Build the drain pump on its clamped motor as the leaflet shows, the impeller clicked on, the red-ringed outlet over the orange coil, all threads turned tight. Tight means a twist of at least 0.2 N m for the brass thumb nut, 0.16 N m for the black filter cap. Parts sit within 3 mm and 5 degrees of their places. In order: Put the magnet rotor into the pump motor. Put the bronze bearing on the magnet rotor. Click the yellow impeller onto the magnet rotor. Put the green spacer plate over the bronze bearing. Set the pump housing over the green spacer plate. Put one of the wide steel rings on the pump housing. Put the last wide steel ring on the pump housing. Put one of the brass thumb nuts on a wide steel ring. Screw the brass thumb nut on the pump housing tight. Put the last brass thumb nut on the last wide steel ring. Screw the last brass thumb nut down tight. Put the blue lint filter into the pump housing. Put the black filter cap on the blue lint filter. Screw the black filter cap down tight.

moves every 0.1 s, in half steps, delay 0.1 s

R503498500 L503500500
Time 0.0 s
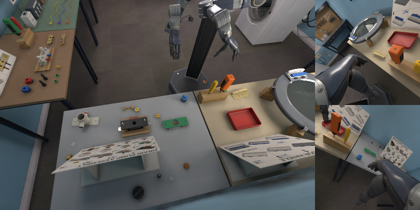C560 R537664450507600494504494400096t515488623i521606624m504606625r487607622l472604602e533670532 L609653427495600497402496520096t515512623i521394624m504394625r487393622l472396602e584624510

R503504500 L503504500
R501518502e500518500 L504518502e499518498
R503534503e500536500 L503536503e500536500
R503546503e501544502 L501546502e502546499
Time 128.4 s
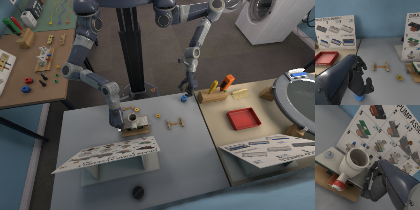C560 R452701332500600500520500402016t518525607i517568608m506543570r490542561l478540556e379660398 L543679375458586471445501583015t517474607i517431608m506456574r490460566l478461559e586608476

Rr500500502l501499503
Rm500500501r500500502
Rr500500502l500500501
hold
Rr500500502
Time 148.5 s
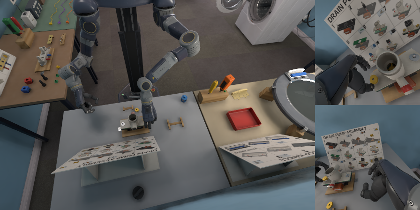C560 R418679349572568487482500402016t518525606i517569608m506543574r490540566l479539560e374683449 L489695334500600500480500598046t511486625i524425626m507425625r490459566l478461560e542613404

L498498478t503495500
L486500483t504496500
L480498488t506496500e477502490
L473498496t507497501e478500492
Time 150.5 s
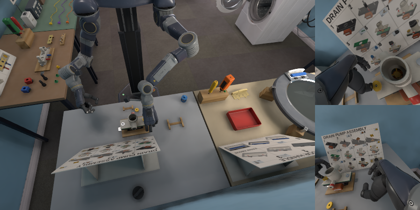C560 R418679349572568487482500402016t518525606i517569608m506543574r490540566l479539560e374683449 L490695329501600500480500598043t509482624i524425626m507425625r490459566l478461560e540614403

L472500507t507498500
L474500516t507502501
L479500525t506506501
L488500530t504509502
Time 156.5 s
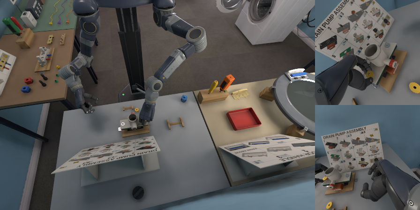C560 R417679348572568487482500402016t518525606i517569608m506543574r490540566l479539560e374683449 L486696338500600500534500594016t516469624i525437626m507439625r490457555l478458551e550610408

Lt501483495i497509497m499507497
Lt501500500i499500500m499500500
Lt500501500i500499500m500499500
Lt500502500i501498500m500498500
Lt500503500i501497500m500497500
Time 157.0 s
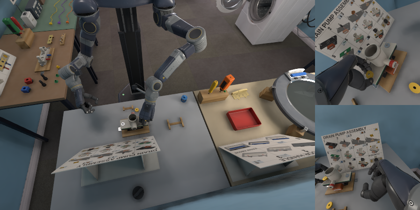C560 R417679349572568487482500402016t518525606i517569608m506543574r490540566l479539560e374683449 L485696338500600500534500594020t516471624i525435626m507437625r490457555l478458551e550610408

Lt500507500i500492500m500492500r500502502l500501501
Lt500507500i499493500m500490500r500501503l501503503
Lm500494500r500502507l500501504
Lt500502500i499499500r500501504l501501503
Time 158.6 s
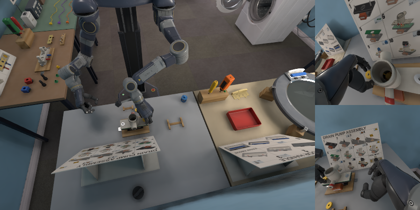C560 R417679348572568487482500402016t518525606i517569608m506543574r490540566l479539560e375683450 L485696339500600500431500573035t516478624i524428626m506428625r490460566l479461559e530623400

Lt499488500i500514500m500512500
Li500514500m500512500
Lt500490500i500508499
Lt501494498i499506498m500503498
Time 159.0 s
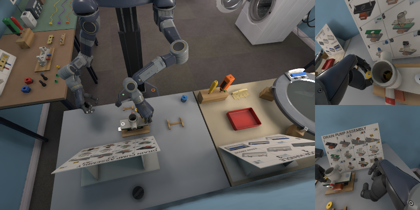C560 R417679349572568487482500402016t518525606i517569608m506543574r490540566l479539560e375683450 L485695339501600500432501573019t514471625i525438627m507437626r490460566l479461559e530623400

Lt502481493i497511495m499508495r500500498l500499498
Lt504469486i496517493m499514492r500500497l500500497
Lt504468486i496518493m499516493l501500497
L503498503500504500500t504468486i497519493m499516493r500500497l501500497
L503498503500520500500r500500497e519490505
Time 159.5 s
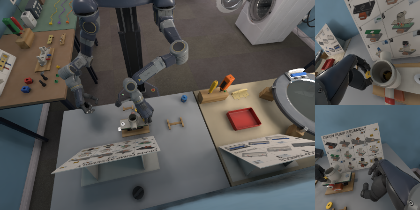C560 R417679348572568487482500402016t518525606i517569608m506543574r490540566l479539560e375683450 L485696339501600500432500573016t515469624i524438626m506437625r491460563l479461556e530623400

L503498503500538500500t503469486l500500498
L503498503500552500500r499500497l500500498
L503498500498562501500e555486520
L503498500498568501500r500499497l500499498
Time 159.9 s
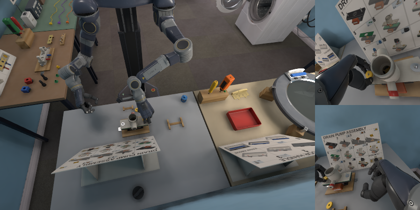C560 R417679349572568487482500402016t518525606i517569608m506543574r490540566l479539560e374683449 L485696339501600500452500588016t516469624i525439626m505437625r490460560l479461554e537621401

L504498502500570500500
L504498502500570500500e547492524
L503498500500566503500t501468486r499499499l500499499
L501498502500556503500
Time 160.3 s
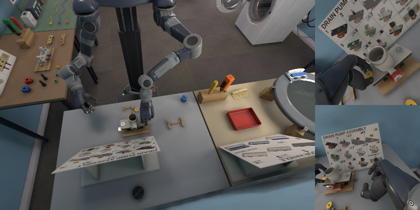C560 R417679349572568487482500402016t518525606i517569608m506543574r490540566l479539560e374683450 L485696339501600500502500600015t517469624i525439626m505438625r490459557l479460552e548618407

L503498500498544501500
L501496502500524500500t499468486i495519492r500499499l500499499e505494503
L501496502500508500500
hold
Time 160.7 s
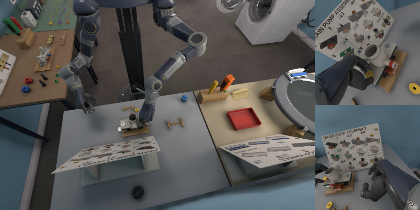C560 R417679349572568487482500402016t518525606i517569608m506543574r490540566l479539560e374683450 L485696339500600500533500594015t518469624i525438626m505439625r490458557l478459551e553618410

hold
Lt497477491i498514495m500510496
Lt499493498i500504499m500503499
Lt500501500i500499500m500499500
Lt500502500i500498500m500498500
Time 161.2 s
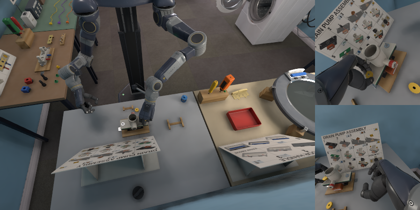C560 R417679349572568487482500402016t518525606i517569608m506543574r490540566l479539560e375683450 L485696339500600500534500594017t518470624i523437626m505439625r490458556l478458551e553617410

L501498502t500503500i499497500m500497500
Lt499503500i499495500m500496500r500500501l500500501
Lt498508500i500492499m501492500r500502503l500501501
Lt497506500r500502506l501502505
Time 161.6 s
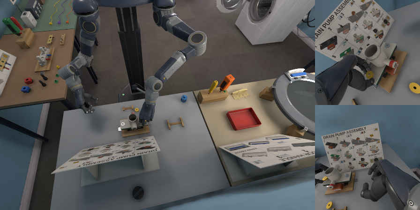C560 R417679349572568487482500402016t518525606i517569608m506543574r490540566l479539560e375683450 L485695338500600499534501594026t518474624i523432626m505434625r490458556l478458551e553617410

Lt498503500i501497499r500501504l500501503
Lt498500500m501498500r500500503l501501506
L500500503500492500500r500500502
L498500504500458500500r500500502l501501504e489548496
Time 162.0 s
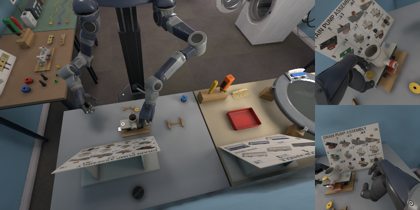C560 R417679349572568487482500402016t518525606i517569608m506543574r490540566l479539560e375683450 L486695338500600499533501594035t515478624i524428625m506428625r490459562l478460557e553617409

L498500504500424500500r500500502
L500500503500406500500r500500502
L500498503499402498500r500500502
L500498503499402498500r500500502
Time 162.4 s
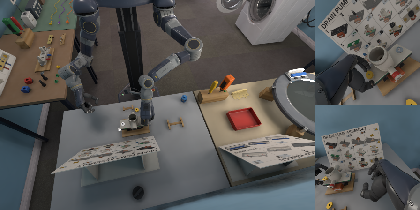C560 R418679349572568487482500402016t518525606i517569608m506543574r490540566l479539560e375683450 L485696339500600500487500599035t515478624i524428625m506428625r490460564l479461559e547625407

L500498503500410500500e411514466
L500498503502444499500
L500498503500480497500
hold
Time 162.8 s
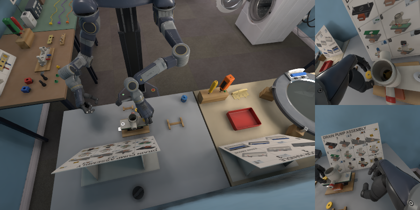C560 R417679348572568487482500402016t518525606i517569608m506543574r490540566l479539560e374683449 L485696339500600500433500574035t515478624i524428625m506428625r490460566l479461559e532628401

Lt500496500i500503500m500504500
L503500503500500500500t500488500i500511500m500512500
Lt500488500i500511500
Lt500489500i500511500m500511500
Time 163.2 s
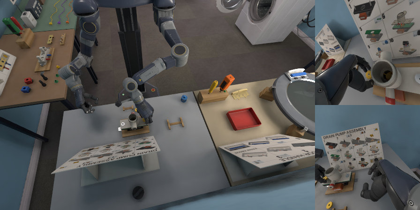C560 R417679349572568487482500402016t518525606i517569608m506543574r490540566l479539560e374683449 L485696339501600500432501573027t515474625i524432625m506432625r490460566l479461559e531629401

L500498503t501493497i499501499m500503498r500500499
Lt502480492i498506497m499508495r500500497l500500498
Lt504469485i497512494m499513491
Li498514495m499515493r500500497l501500497
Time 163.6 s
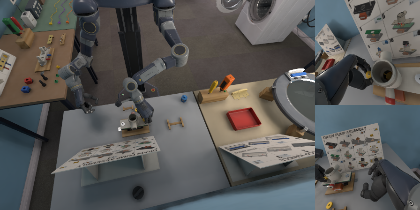C560 R417679349572568487482500402016t518525606i517569608m506543574r490540566l479539560e374683449 L485696339501600500432501573018t515469624i524436625m506436626r490460565l479461559e531629401

L501496502498502501500t503470487i498516495m500516493r500500497
L503496500498518501500l501499497
L503496500500536500500r500500497
L503496500500552500500l500500498
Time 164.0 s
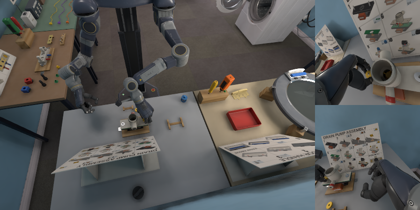C560 R417679349572568487482500402016t518525606i517569608m506543574r490540566l479539560e374683449 L485696339501600500436501577016t516468624i524437625m506437625r490460561l479461556e533629401

L500496500500562500500r500499497l500500498e555488520
L501496502500568500500t498469487l500500498
L501498502498572501500e558488528
L498498501500570503500t494469486m499512494r499499498l500499499
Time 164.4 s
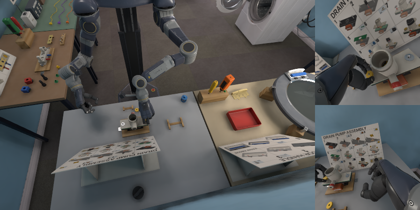C560 R418679349572568487482500402016t518525606i517569608m506543574r490540566l479539560e374683449 L485696339501600500475500597015t521469624i524437625m507439624r490459558l479460553e544627405

L498498501500566500500
L498496501500558500500
L501496502498546501500t491469486m500511495r500498499l500499499e520492512
L501496502498526501500
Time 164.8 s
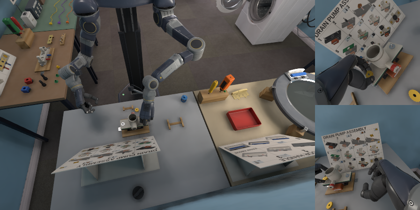C560 R417679349572568487482500402016t518525606i517569608m506543574r490540566l479539560e374683449 L485696339500600500527500596014t523468624i524438625m505439624r490458556l478459552e554625411

hold
Lt490470486i497514494m500512494
L500498500500502500500
hold
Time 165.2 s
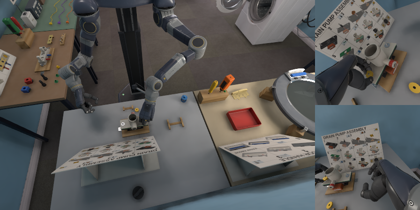C560 R418679349572568487482500402016t518525606i517569608m506543574r490540566l479539560e374683449 L486696339500600499533501594015t517468624i525437625m505439624r490457556l478458551e555624411

hold
L501498502
hold
Lt497471487i497516494
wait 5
Lt498473489m501512495
Lt498486496i499508498m501506498
Lt500501500i500499500m499500500
Lt500501500i500498500m499498500
L500500503t499502500i500497500m500497500
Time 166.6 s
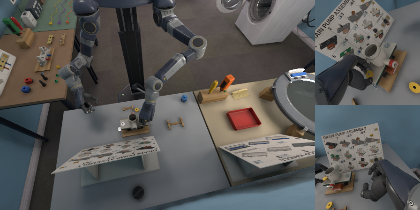C560 R417679349572568487482500402016t518525606i517569608m506543574r490540566l479539560e374683449 L486696339500600499534501594018t515470624i525435625m504439625r490457556l478458551e555624411

Lt499503500i500497500m500496500
Lt499508500i500493500m501492500r500502502l500501502
Lt500508500i499495500m501492500r500503504l500501503
Lt500505500r500502507l501503504
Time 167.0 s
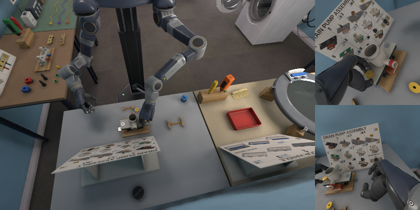C560 R417679349572568487482500402016t518525606i517569608m506543574r490540566l479539560e374683449 L485696339500600499534501594032t514477624i524429625m505430625r490459558l478459553e555625411

Lt501502500m501498501l501501505
Lr500500503
L500498503500476500500r500500502l500500503e494522499
L500498503500438500500r500500502
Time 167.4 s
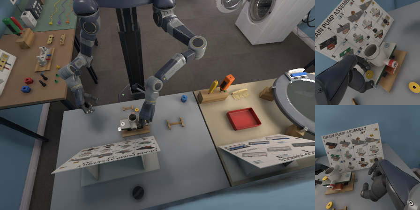C560 R417679349572568487482500402016t518525606i517569608m506543574r490540566l479539560e374683449 L486696339500600500528500596035t515479624i524428625m506428625r490459563l478461557e554626411

L498498501500414500500r500500502l500500502
L497498500500404500500r500500502
L498498501499402498500e417514461
L500498503499402498500
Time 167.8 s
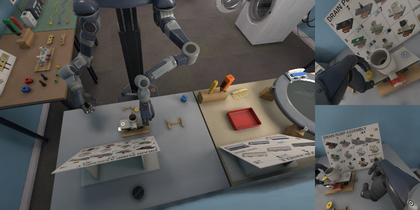C560 R417679349572568487482500402016t518525606i517569608m506543574r490540566l479539560e374683449 L485696339500600500461500592035t515479624i524428625m506428625r490459566l478461559e541631405

L500496503499424498500
L501500504502462499500
hold
L504498502
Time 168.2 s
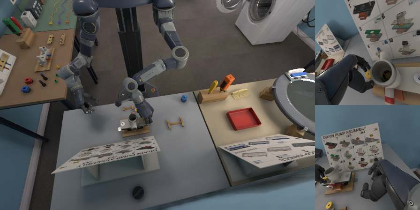C560 R417679348572568487482500402016t518525606i517569608m506543574r490540566l479539560e374683449 L485696339500600500432500573035t515479624i524428625m506428625r490459566l478461559e532633402

Lt500492500i500508500m500509500
Lt500489500i500512500m500512500
Lt500489500i500512500m500513500
Lt500491500i500505500m500506499
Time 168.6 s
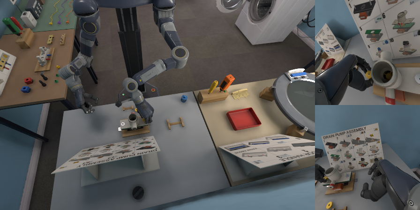C560 R417679349572568487482500402016t518525606i517569608m506543574r490540566l479539560e374683449 L485695339501600500432500573019t515471625i524436626m506438626r490459566l478461559e532633402

Lt501495499i499503499m500503498
Lt502482493i498509496m500508495r500500498l501500498
Lt503471487i497515494m499514492r500500497
Lt504469486i498517493m499516492l501500497
L500498503497510500500t504469486i498518493m499517492r500500497e508492501
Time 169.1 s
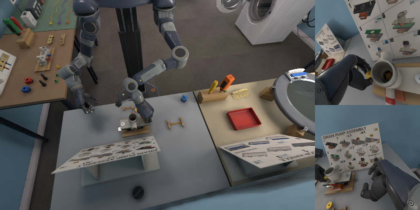C560 R417679349572568487482500402016t518525606i517569608m506543574r490540566l479539560e374683449 L485696339500600500432500573016t515469624i523437625m506439625r490459564l479461558e532633402

L501498502498528501500t505469487m500516493r500500497l501500498
L501498502500544500500l500500498
L501498502500556500500r500500497l500500498
L498498501500566500500e557490523
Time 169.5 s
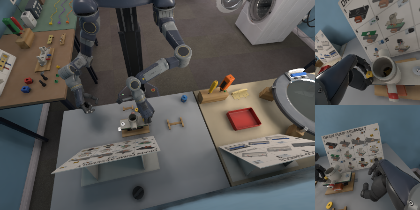C560 R417679349572568487482500402016t518525606i517569608m506543574r490540566l479539560e374683449 L485696339501600500447501584015t517469624i525437625m506441625r490460561l479460555e537632403

L498498501500570500500t499469486m500513493r500499497l500499498
L498498501498570501500e551490526
L496498501500570503500t493470486i496519493m500510495r500499498l500499498
L496496501501564502500
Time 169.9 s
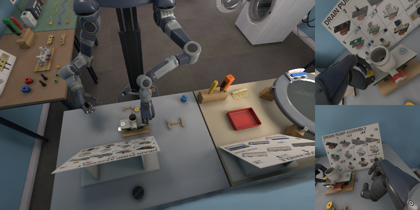C560 R418679349572568487482500402016t518525606i517569608m506543574r490540566l479539560e374683449 L486696339501600500494501600012t525468623i525437625m506444623r490459558l479460553e549630409

L494496502498554501500t487471487m500506497r500499499l500499498
L494496502498538501500e515492509
Lt485472487i495521492r499499499
hold
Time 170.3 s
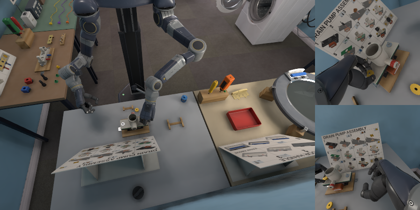C560 R418679349572568487482500402016t518525606i517569608m506543574r490540566l479539560e374683449 L486696338500600499532501595010t527466623i526436626m505446623r490458557l478459551e555629412

Lt483472487r499499499
hold
L500498503500500500500t482472487
hold
hold
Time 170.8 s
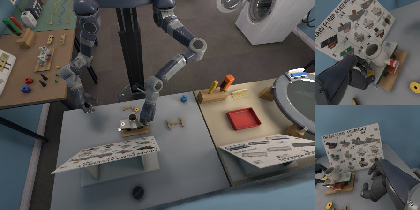C560 R418679349572568487482500402016t518525606i517569608m506543574r490540566l479539560e374683449 L486696338500600499532501595011t526466623i525436626m505446623r489457556l478458551e555628412

hold
L500498503500500500500
hold
hold
hold
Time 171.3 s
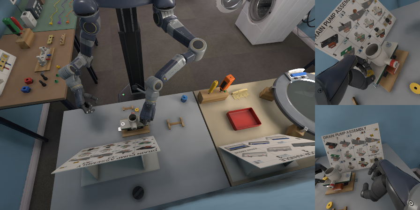C560 R417679349572568487482500402016t518525606i517569608m506543574r490540566l479539560e374683449 L486696339500600499531501595011t526466623i525436626m505445623r489457556l478458551e555628412

Lt490479492i497515495m501504498
Lt495494499i499505499m500501500
Lt500501500i500499500m500499500
Lt499502500i500498500m500498500
Lt499503500i500497500m500496500
Lt498504500i500496500m500494500r500500501
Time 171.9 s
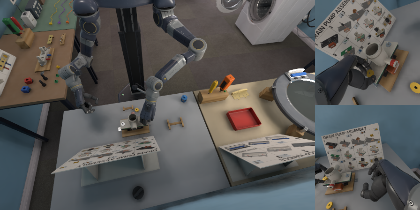C560 R418679349572568487482500402016t518525606i517569608m506543574r490540566l479539560e374683449 L487696339500600499532501595015t527469623i525433626m505444624r489457556l478458551e555628412

Lt493510501i499492499m501484501r500501502l500501501
Lt491509501i499496499m501482501r500502506l501502505
Lt492506501m502487501r500501504l500501504
Lt495501500i500501500m501497501r501503504l501501506
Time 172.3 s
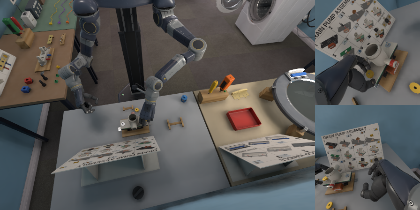C560 R417679349572568487482500402016t518525606i517569608m506543574r490540566l479539560e374683449 L486696339500600499532501595036t520478624i524427625m505428624r490459560l478460554e555628412

Lt497500500i500501500m501502501r501502504
Ll501501504
L501500502r500500502l500500502
Lr500499501
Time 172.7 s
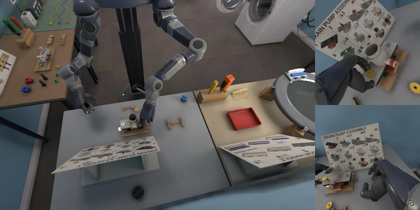C560 R417679349572568487482500402016t518525606i517569608m506543574r490540566l479539560e374683449 L486696339500600499532501595036t516479624i524428625m507428626r491461564l479461559e555628412

Lr500499501
hold
Rt500497505i500504507m500500506 Lr499500501
Rt500487514i501516515m499506525
Rt500475517i504529516m499531545
Rt499469511i505529508m500557542
